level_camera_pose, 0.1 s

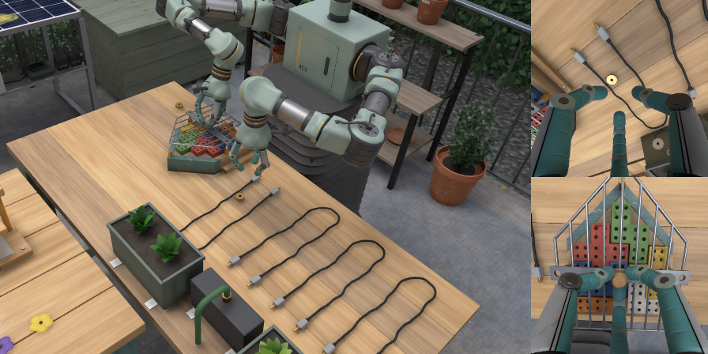R -104 933 1288, -21 95 -23, -27 17 95, 16, tips 0 -16 146, 14 8 146, -14 8 146. L 34 903 1051, 0 100 0, 63 0 -77, 38, tips 0 27 147, 23 -14 146, -23 -14 147. Base. Camera 1053, 5 67 74, 100 -8 0
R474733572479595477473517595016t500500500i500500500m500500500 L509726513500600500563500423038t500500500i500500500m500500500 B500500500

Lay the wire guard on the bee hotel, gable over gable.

R474733572479595478473516595002t500508497i490493495m509493495 L509726513500600500563500423039
